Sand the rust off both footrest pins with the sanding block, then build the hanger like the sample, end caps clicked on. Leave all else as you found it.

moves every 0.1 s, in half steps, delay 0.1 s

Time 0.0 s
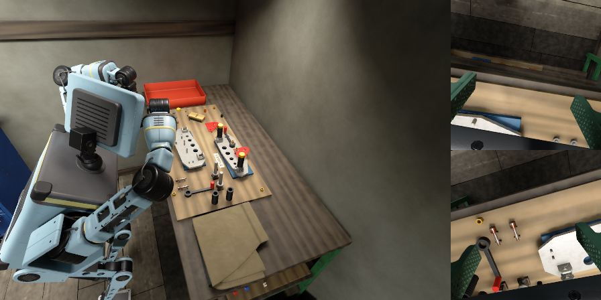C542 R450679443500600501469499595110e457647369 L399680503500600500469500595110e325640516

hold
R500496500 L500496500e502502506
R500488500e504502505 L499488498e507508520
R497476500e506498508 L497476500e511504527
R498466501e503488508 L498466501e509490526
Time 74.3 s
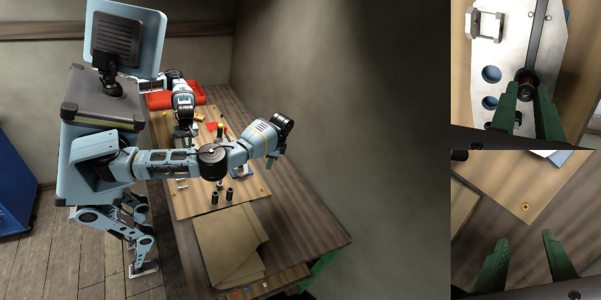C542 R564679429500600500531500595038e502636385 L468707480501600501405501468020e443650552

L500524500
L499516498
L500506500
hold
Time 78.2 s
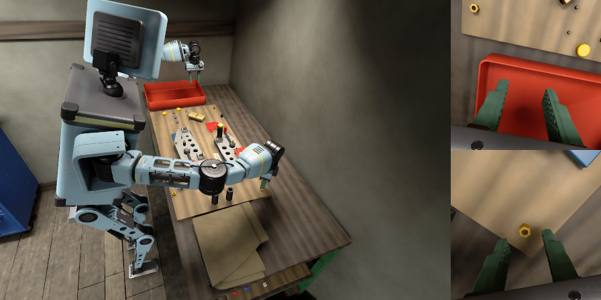C542 R564713429500600500531500595038e502652383 L464681614499600500405499468041e394640585

L501498504
hold
hold
hold
R500510497500506500500
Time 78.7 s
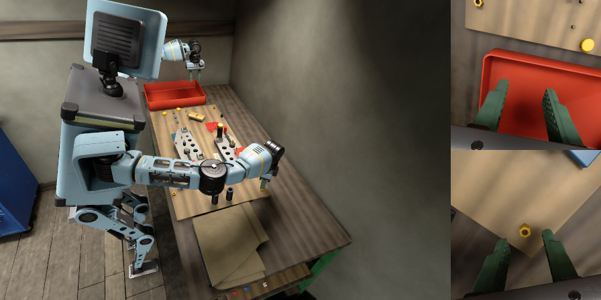C542 R564713429500600500531500595038e502652383 L465680616499600501405499468041e395639585

R502520496500510500500
R502532496500512500500
R500538500500512500500
R500534500500508500500
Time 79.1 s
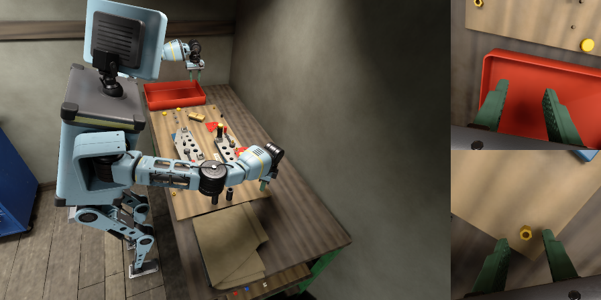C542 R565716428500600500536500593038e502654384 L465680616499600501405499468041e395639585

R500524500
R500514500
R500504500
hold
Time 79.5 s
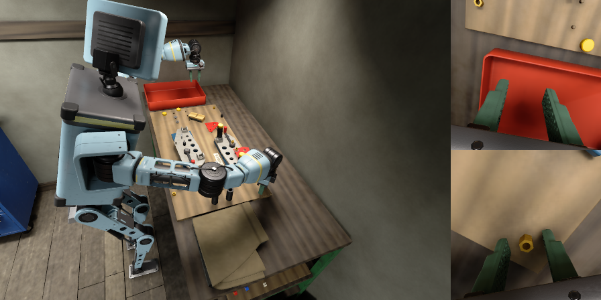C542 R564723428500600500541500591038e502657384 L465680616499600501405499468041e395639585

R500500500500500500462
R500500500
hold
hold
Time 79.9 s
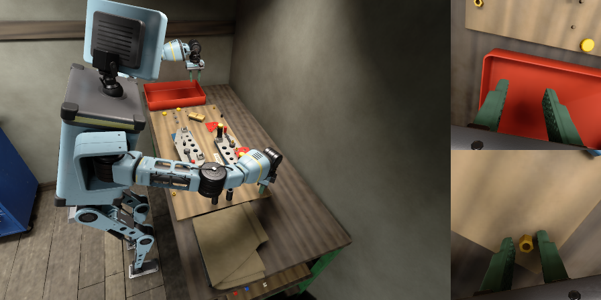C542 R564723428500600500540500591020e502657384 L465680616499600501405499468041e395639585

hold
hold
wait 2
R500470500
R498440501
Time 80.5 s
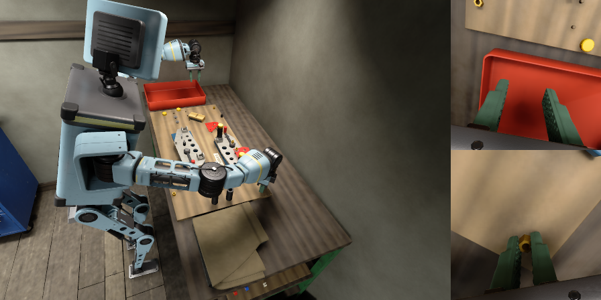C542 R564722428500600500540500591013e502657384 L465681616499600501405499468041e395639585

R491414504
R480402507501498502500
R469398516501484502500
R457404523500468500500
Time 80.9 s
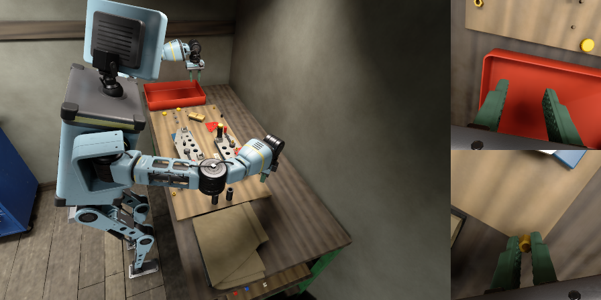C542 R562702430500600501538499592013e502649381 L465680616499600501405499468041e395639585

R443418531498456501500
R431428535498448501500
R420442541500444500500
R414454546501444502500e496476491 L500500500
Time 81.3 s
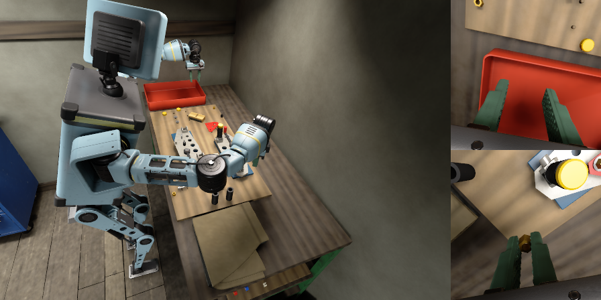C542 R548685437501600500504500600013e502640377 L465681616499600501405499468041e395639585

R410470546500444503500e497482500
R405480550498444501500e499488508
R406492552500444500500e501494514
R404496553501444502500
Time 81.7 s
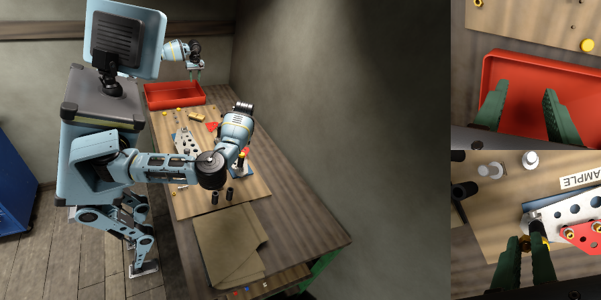C542 R530679446500600500467500594013e501636376 L465681616499600501405499468041e395639585

R403502551500446503500
R405504550500446500500
R405508550501444502500
R405512550501444502500
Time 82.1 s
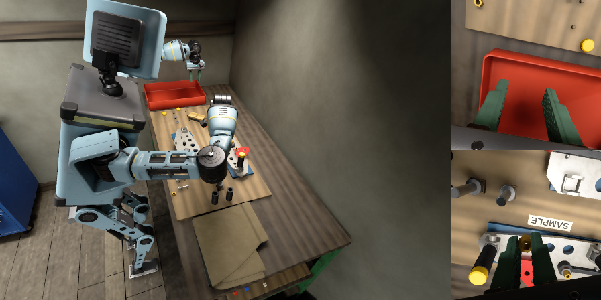C542 R509679458500600500430500572013e502636382 L465681616499600501405499468041e395639585

R406518549500446500500
R406524549500446500500
R409532549500444500500e496510561
R414544546500444500500
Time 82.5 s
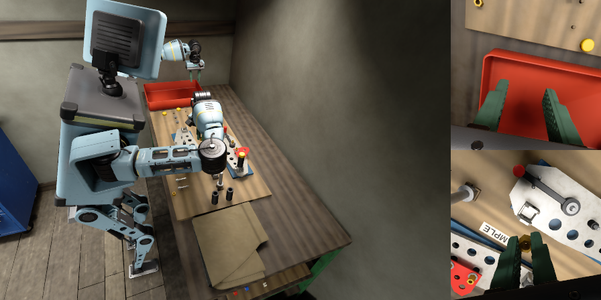C542 R485683471500600500405500531013e502638394 L465681616499600501405499468041e395639585

R425560540501446502500
R439572532500450503500
R462570519500468500500
R484558509500486500500
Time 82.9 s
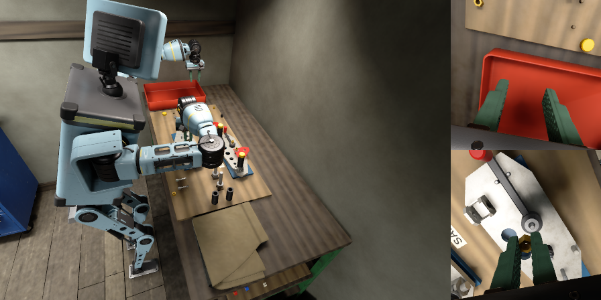C542 R470697479500600499400500492013e500644407 L465681616499600501405499468041e395639585

R495536504
R498516501
hold
hold
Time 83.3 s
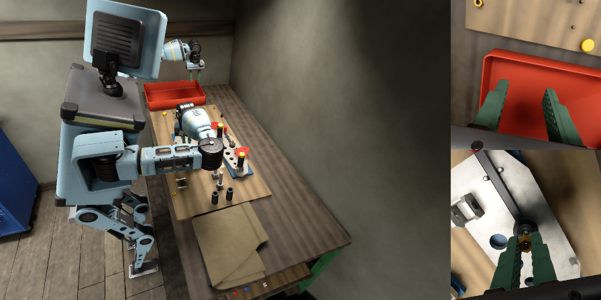C542 R469704479500600499401500489013e499649409 L465680616499600501405499468041e395639585

hold
R500508500
R502514499502500499500
R502518499
R500516500
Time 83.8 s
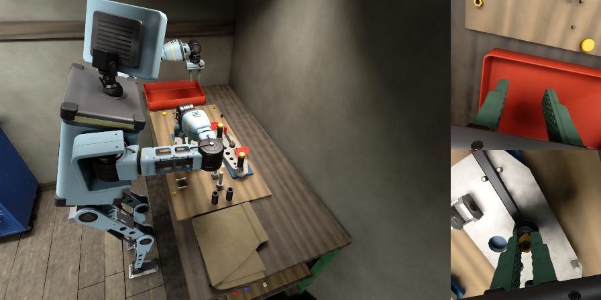C542 R469706479501600500401501489013e499650409 L465681616499600501405499468041e395639585

R498510501
R500504500
hold
hold
R500504500500536500500
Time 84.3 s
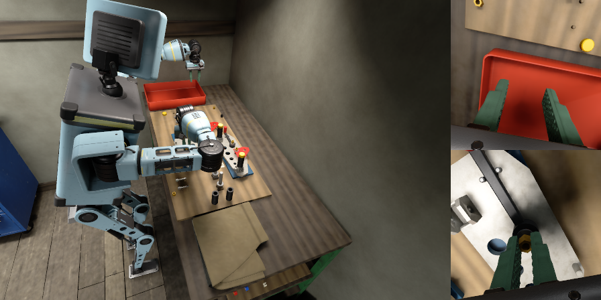C542 R469708479501600500401501489013e499651409 L465681616499600501405499468041e395639585

R500504500500576500500
R500504500500598500500
R500504500500608500500
R500504500500614500500e500504500
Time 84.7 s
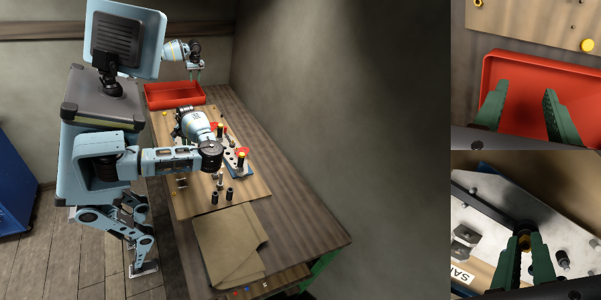C542 R469708479501600500411501545013e499652409 L465681616499600501405499468041e395639585

R501504502501616502500
R501504502501616502500
R501504502500614500500
R501504502500616500500
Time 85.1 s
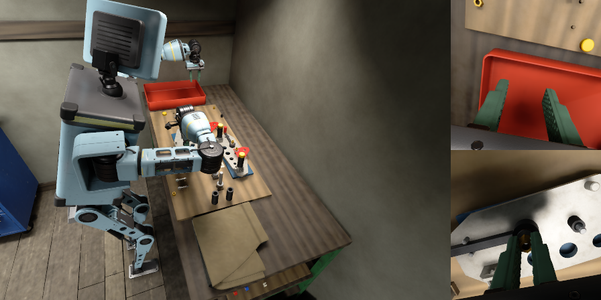C542 R469708479500600500477500597013e499653409 L465680615499600501405500468041e395639585

R500504500500616500500
R500504500500614500500
R500504500500616500500
R500504500501616502500
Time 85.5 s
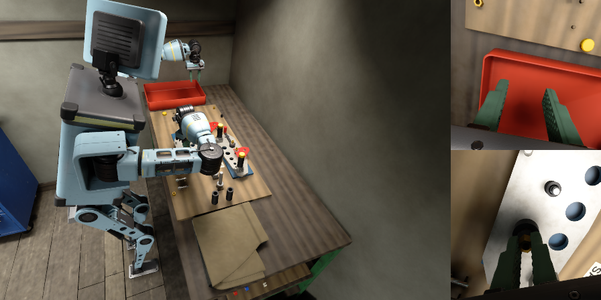C542 R469708479501600500559500580013e499656409 L465681616499600501405499468041e395639585

R500504500500616500500
R500504500500614500500e499506498
R500504500500614500500
R500502500500616500500
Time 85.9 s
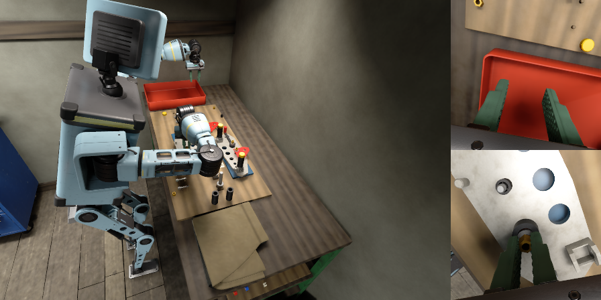C542 R469708479500600500600500507013e499658409 L465680616499600501405500468041e395639585

R500502500500616500500
R500502500500616500500
R500502500500616500500
R500502500500614500500
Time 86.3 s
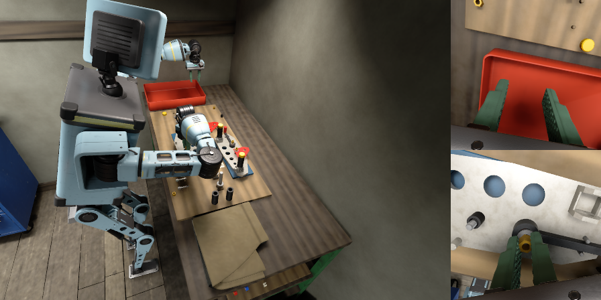C542 R469708479501600500569499427013e498660409 L465681616499600501405499468041e395639585

R500502500501614502500
R500502500501616502500
R500502500500616500500
R501502502500614500500
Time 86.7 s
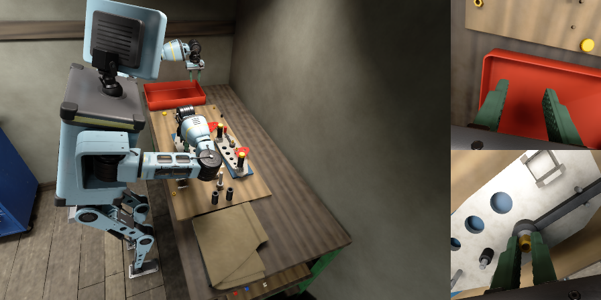C542 R469708479500600500489500401013e497664408 L465680616499600501405499468041e395639585

R501502502500608500500
R501502502500578500500e498508501
R501502502501542502512
R501502502500518500500
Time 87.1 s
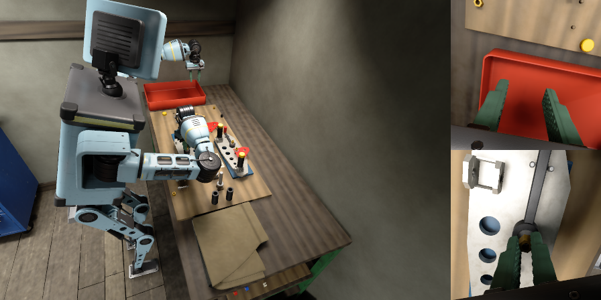C542 R469708479500600500430500429013e496667409 L465681615499600501405499468041e395639585

hold
hold
R500498500501494502500
R500498500500464500500
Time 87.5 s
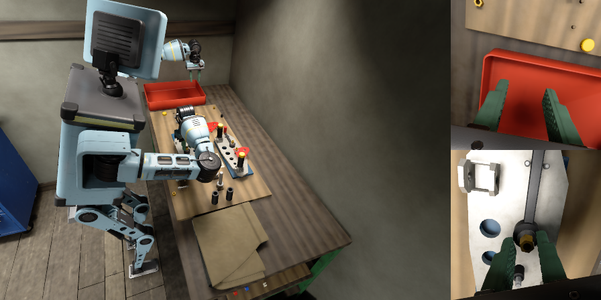C542 R469708479500600500427500432025e496667409 L465680616499600501405499468041e395639585

R500500500500428500500
R500500500500404500500
R500498500500392500500
R500498500500386500500
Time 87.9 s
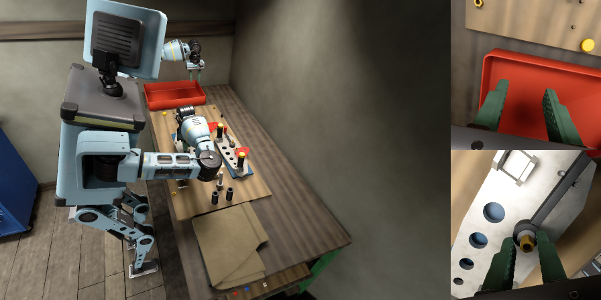C542 R469708479500600500476500403025e497665409 L465681616499600501405499468041e395639585

R500500500500384500500
R500500500502386499500
R500500500500386500500
R499498498500386500500
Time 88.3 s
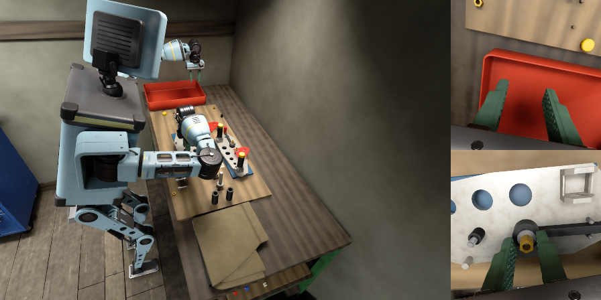C542 R469708479500600500559500419025e498662409 L465681616499600501405499468041e395639585

R500498500500386500500
R500500500500386500500
R500502500500384500500
R500500500500386500500
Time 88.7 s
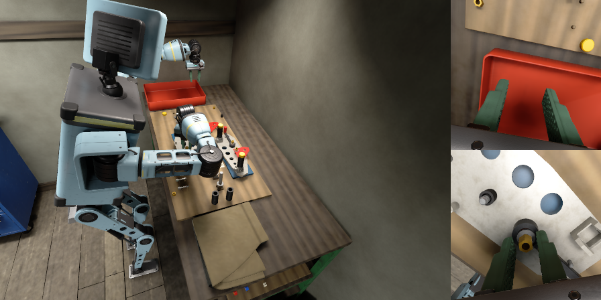C542 R469708479500600500600500493025e498659409 L465681616499600501405499468041e395639585

R500500500500386500500
R500500500500386500500
R500500500500386500500
R500500500500386500500
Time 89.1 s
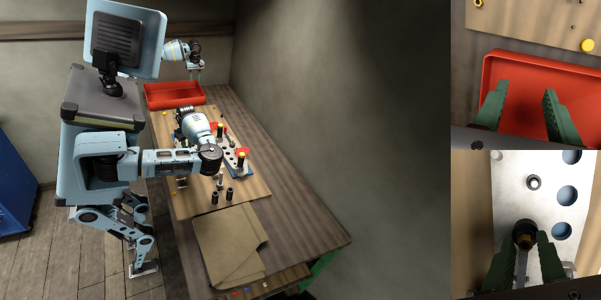C542 R469708479500600499569500572025e499657409 L465681616499600501405499468041e395639585

R500500500500384500500
R500500500500384500500
R500500500500386500500
R500500500500386500500
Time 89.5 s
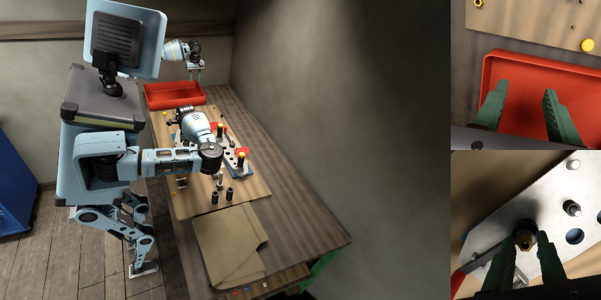C542 R469708479501600500499500600025e499655409 L465681616499600501405499468041e395639585

R500500500500386500500
R499500498500386500500
R499500498500392500500
R500500500500424500500
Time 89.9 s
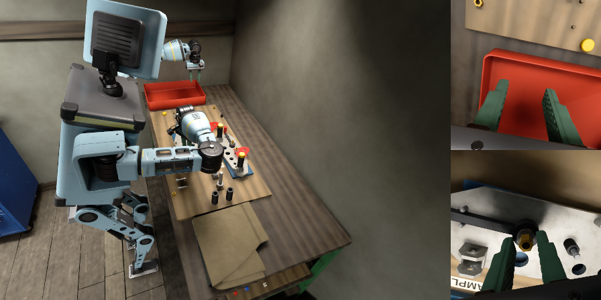C542 R469708479501600500417500555025e499653408 L465681616499600501405499468041e395639585

R500500500500460500475
R500500500500484500500
hold
hold
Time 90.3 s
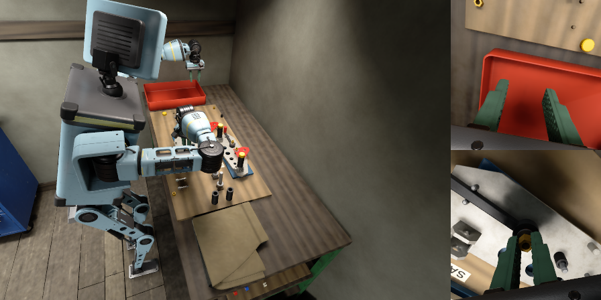C542 R469708479500600500405500530013e499652408 L465681616499600501405499468041e395639585

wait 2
R500500500500536500500
R500502500500574500500e498498501
R500502500498598501500
R500502500498610501500
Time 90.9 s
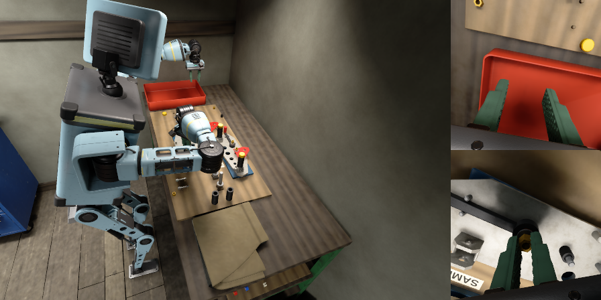C542 R469708479501600500416500555013e499652408 L465680616499600501405499468041e395639585

R500502500500614500500
R500502500500614500500
R500504500500614500500
R500504500500614500500
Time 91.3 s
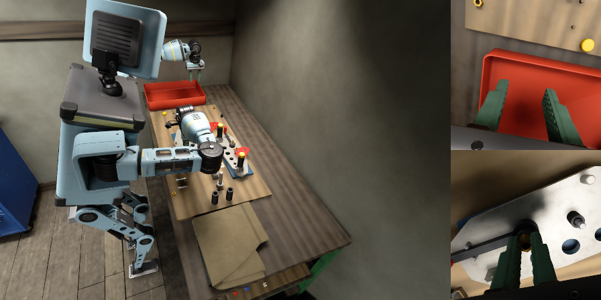C542 R469708479500600500476500597013e499654409 L465681616499600501405499468041e395639585

R500504500500614500500
R500504500500614500500
R500504500500614500500
R500504500501616502500e502506499
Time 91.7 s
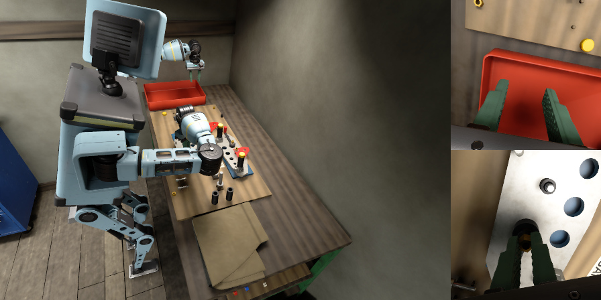C542 R469708479501600500559500581013e499656409 L465681616499600501405499468041e395639585

R500502500501616502500
R500502500500614500500
R500502500500614500500
R500502500500614500500
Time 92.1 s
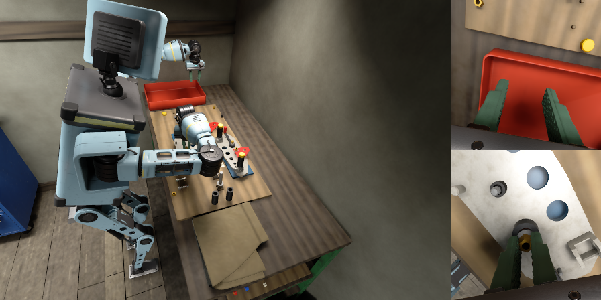C542 R469708479501600500600499496013e499658409 L465681616499600501405500468041e395639585

R500502500500614500500
R500502500501614502500
R500502500501614502500
R500502500500614500500
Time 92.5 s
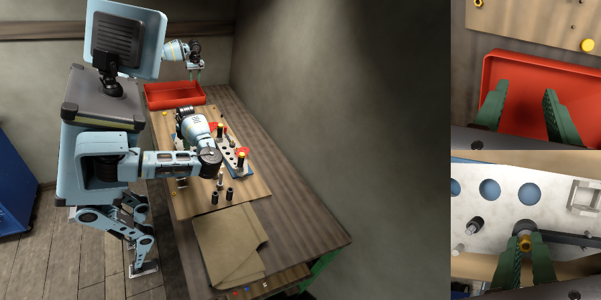C542 R469708479501600500569499428013e498661408 L465680616499600501405499468041e395639585

R501502502500614500500
R501502502501614502500
R501502502501616502500
R501502502500610500500
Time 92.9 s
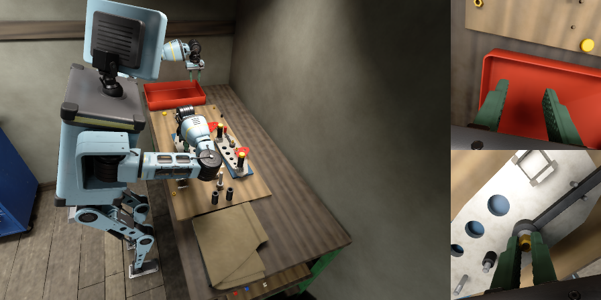C542 R469708479501600500479500402013e497665409 L465680615499600501405499468041e395639585

R501500502500576500500
R501500502501540502512
R501500502501516502500
R501500502500504500500
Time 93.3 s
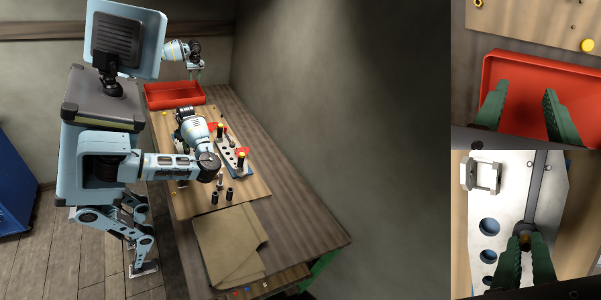C542 R469708479500600500428500431016e496668409 L465680616499600501405499468041e395639585

hold
R500500500500494500500
R500500500500462500500
R500500500500428500500
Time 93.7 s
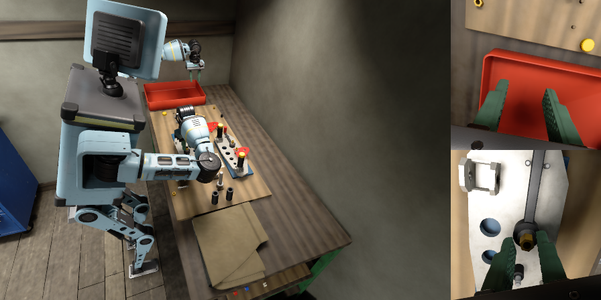C542 R469708480500600500428500431025e496668409 L465680616499600501405499468041e395639585

R500500500500404500500
R500500500500392500500
R500500500500388500500
R499500498500386500500
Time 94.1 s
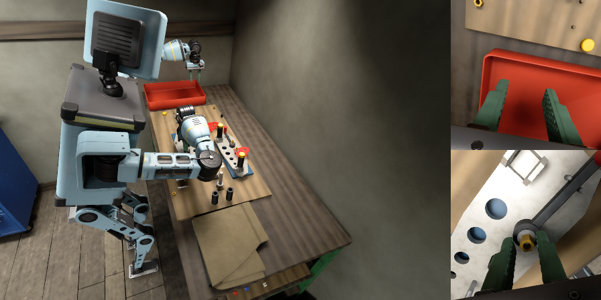C542 R469708480500600500476500403025e497665409 L465681616499600501405499468041e395639585

R500498500502384499500
R500500500502384499500
R500500500500386500500
R500498500500386500500
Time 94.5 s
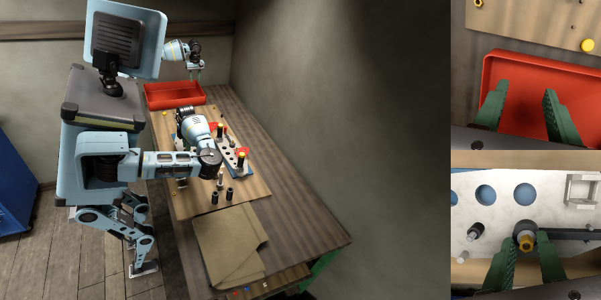C542 R469708479500600500568500427025e498662409 L465680616499600501405499468041e395639585

R500500500500386500500
R499502498500386500500
R500500500500386500500
R500500500500384500500
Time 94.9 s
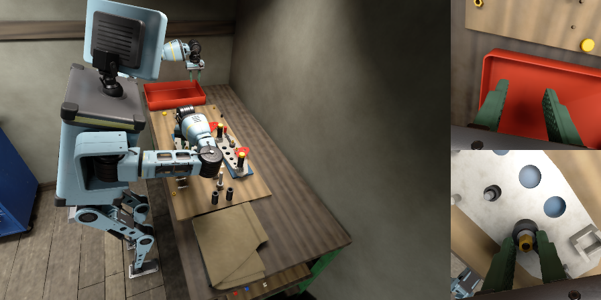C542 R469708479500600500600500494025e499659408 L465681616499600501405499468041e395639585

R500500500500384500500e502482499
R500500500500386500500
R500500500500386500500
R500502500500386500500
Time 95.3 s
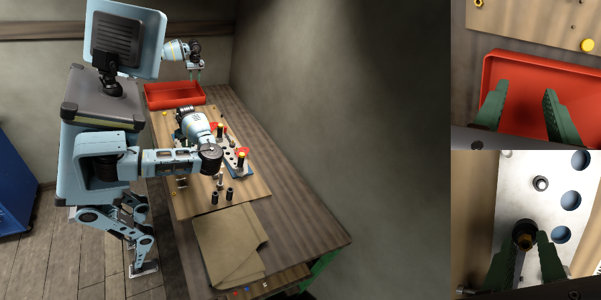C542 R469708479500600500560500580025e499655409 L465680616499600501405500468041e395639585

R500500500500386500500
R500500500500384500500
R500498500500386500500
R500498500500386500500
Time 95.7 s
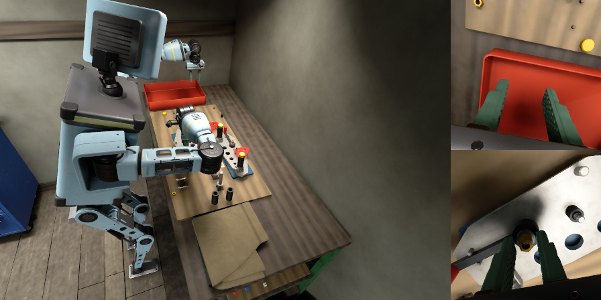C542 R469708479500600500477500597025e499654409 L465681616499600501405499468041e395639585

R500500500500386500500
R500502500500392500500
R500500500500424500500
R500500500500460500475
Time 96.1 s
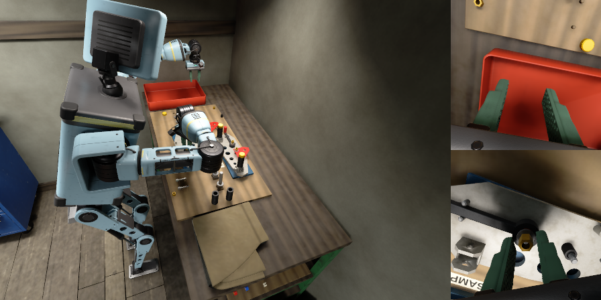C542 R469708479500600500417501555025e499652409 L465681616499600501405499468041e395639585

R500500500500484500500
hold
R500500500500500500500
hold
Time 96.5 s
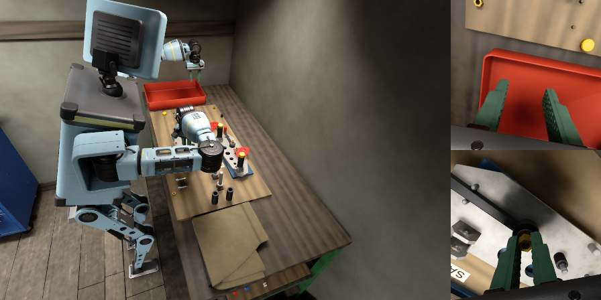C542 R469708479500600500404500529013e499652409 L465681616499600501405499468041e395639585

hold
R500500500500536500500
R500500500500576500500
R500500500500598500500
R500502500500608500500
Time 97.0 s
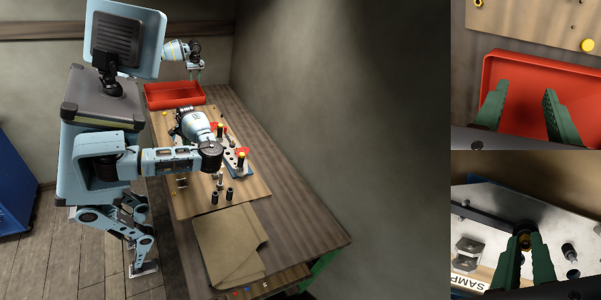C542 R469708479500600500416501555013e499653409 L465681616499600501405499468041e395639585

R500502500500614500500e500502500
R500502500500614500500
R500502500500614500500
R500502500500614500500
